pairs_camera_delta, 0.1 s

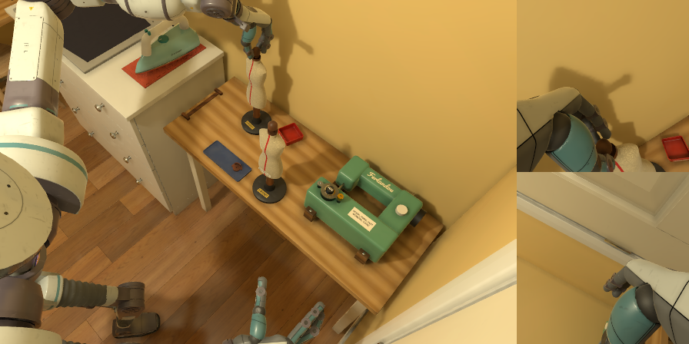R 73 291 887, 41 -83 37, 91 35 -22, 119, tips 21 -14 152, 30 130 154, 6 130 155. L -7 -382 1188, -1 53 85, -71 60 -38, 27, tips 22 -34 153, 34 -80 155, 9 -83 155. Base. Camera 1930, 0 -53 -85

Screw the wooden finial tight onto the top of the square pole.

R: position x=+0 y=+1 z=+0 thumb thumb_x=+0 thumb_y=+0 thumb_z=+0 | L: position x=+1 y=+0 z=-1 rotation rx=+0.3 ry=-10.6 rz=-17.3 grip=+11 thumb thumb_x=+0 thumb_y=+6 thumb_z=+0 index index_x=+0 index_y=-6 index_z=+0 middle middle_x=+0 middle_y=-5 middle_z=+0 | base forward=+0 left=+0 turn_left=+0.0
